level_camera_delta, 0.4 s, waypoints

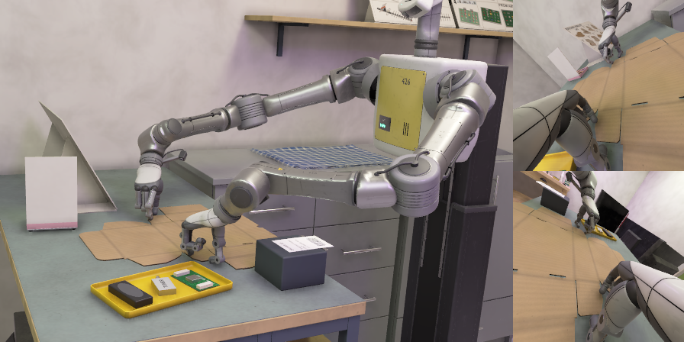R -259 517 1652, 5 99 -10, -6 -9 -99, 27, tips 15 21 122, 17 81 124, 7 47 80, -11 43 71. L -98 517 1356, -6 99 11, 87 10 -49, 27, tips 15 -20 121, 16 -81 124, 6 -47 81, -11 -43 72. Base. Camera 522, 1 22 98, 100 -6 0

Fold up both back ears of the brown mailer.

R506502488499501499502t500498501i500500500m500500500r500500500 L492504512499500500501t500500502i500500500m500500500r500499500 B500499500
